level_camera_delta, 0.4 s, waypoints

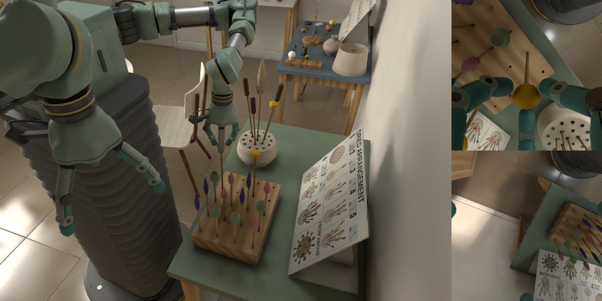R -203 364 329, 0 100 0, 45 0 89, 142, tips 0 -82 147, 71 41 147, -71 41 147. L -36 607 720, -6 100 -5, -87 -3 50, 31, tips 0 23 146, 21 -12 146, -20 -12 146. Base. Camera 862, -2 66 75, 100 4 0

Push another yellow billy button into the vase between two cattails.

R500500500 L500500500500500500489t500498500i495503500m507503500
